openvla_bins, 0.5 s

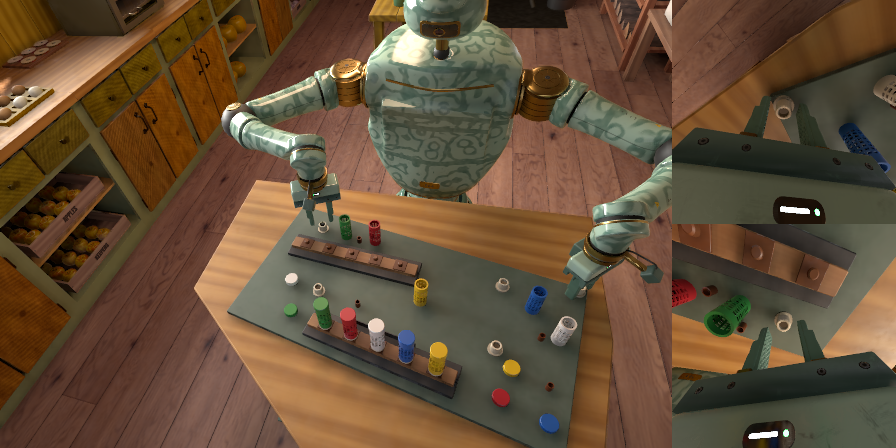R -38 -15 1043, 11 67 74, -98 19 -3, 37. L 513 135 864, 10 67 74, -87 42 -26, 37. Base. Camera 808, -11 -67 -74

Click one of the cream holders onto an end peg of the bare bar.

128 128 128 128 128 128 86 128 128 128 128 128 128 27 128 128 128
